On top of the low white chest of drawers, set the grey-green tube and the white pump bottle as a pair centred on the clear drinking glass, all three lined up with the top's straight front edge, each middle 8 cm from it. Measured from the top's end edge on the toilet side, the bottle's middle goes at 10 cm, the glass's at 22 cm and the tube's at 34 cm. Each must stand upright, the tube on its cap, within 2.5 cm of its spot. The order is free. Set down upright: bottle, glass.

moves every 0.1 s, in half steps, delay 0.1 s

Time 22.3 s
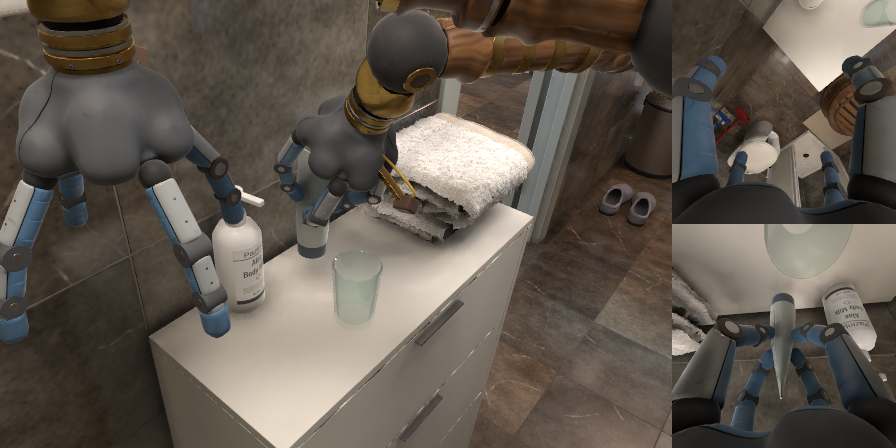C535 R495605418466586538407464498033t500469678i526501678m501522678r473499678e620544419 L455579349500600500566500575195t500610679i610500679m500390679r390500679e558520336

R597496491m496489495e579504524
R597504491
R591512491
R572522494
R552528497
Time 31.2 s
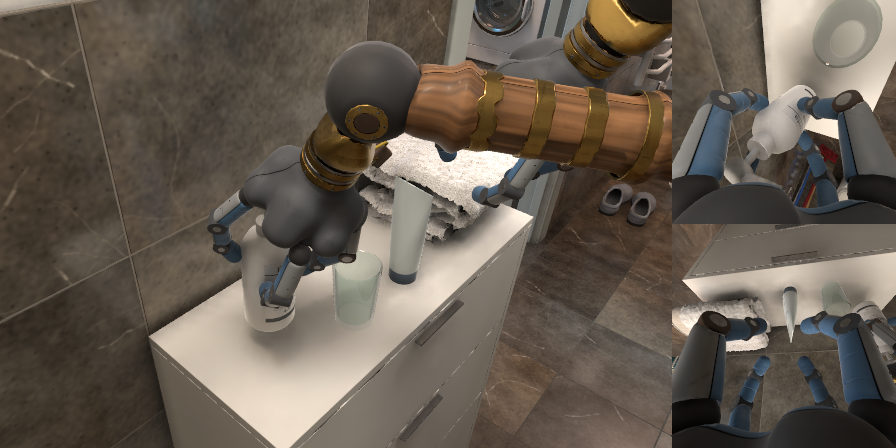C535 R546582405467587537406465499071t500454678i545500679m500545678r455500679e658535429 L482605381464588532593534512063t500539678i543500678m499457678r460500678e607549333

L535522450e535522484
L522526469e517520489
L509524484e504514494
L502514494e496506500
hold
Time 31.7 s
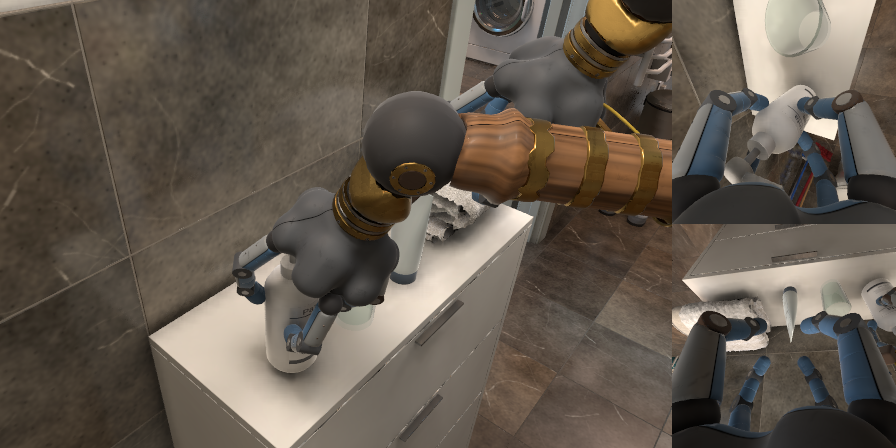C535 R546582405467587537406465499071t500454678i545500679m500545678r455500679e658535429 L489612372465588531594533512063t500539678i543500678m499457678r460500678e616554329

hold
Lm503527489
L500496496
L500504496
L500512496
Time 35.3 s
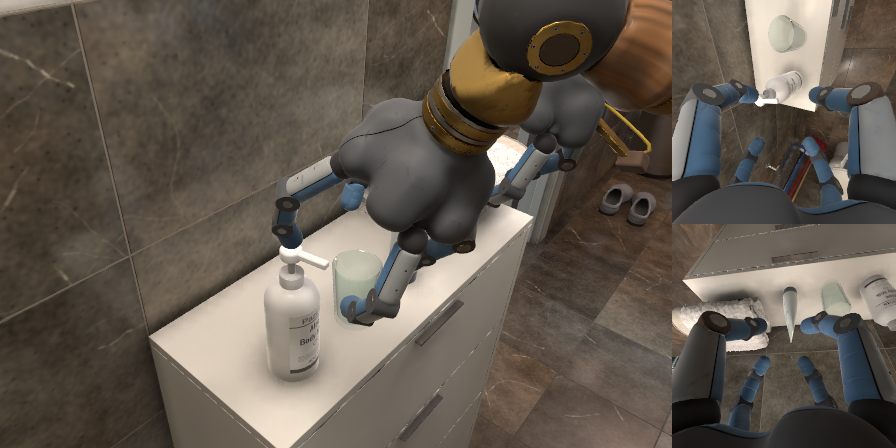C535 R546582405467587537406465499071t500454678i545500679m500545678r455500679e658536429 L505582358464588532593534512100t500560678i560500678m500440679r440500678e628551326

hold
hold
hold
hold
hold
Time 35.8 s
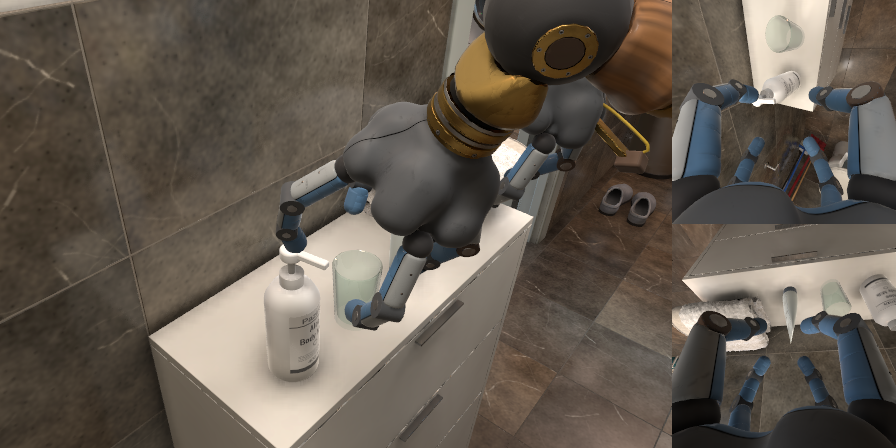C535 R546582405467587537406465499071t500454678i545500679m500545678r455500679e658535429 L505582358465588531594533512100t500560678i560500678m500440679r440500678e629551325

hold
hold
hold
hold
hold
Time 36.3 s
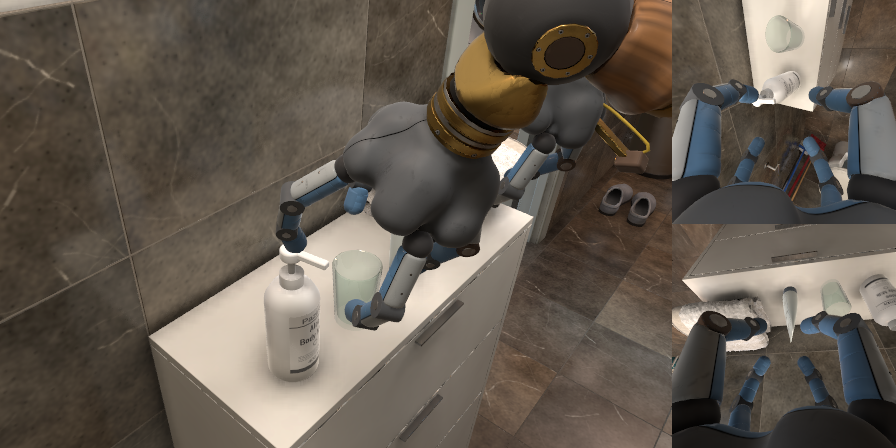C535 R546582405467587537406465499071t500454678i545500679m500545678r455500679e658535429 L505582358465588531594533512100t500560678i560500678m500440679r440500678e629551325

done
